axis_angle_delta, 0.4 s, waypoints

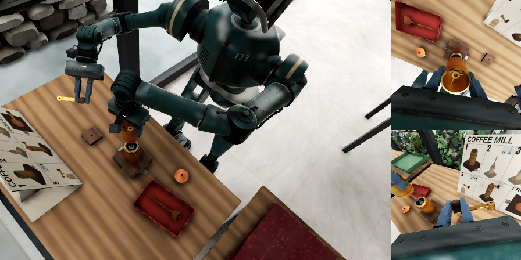R 507 -274 1002, 68 48 -56, 59 -81 1, 20. L 488 -75 1022, 1 1 -100, 15 -99 -1, 54. Base. Camera 769 242 1754, -49 -19 -85, -60 78 17

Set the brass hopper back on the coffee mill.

right position: 0.0 0.0 0.0; gripper: 0.0
left position: 0.0 0.0 -0.6; rotation: -0.01 -0.33 -0.94 0.1; gripper: 4.4
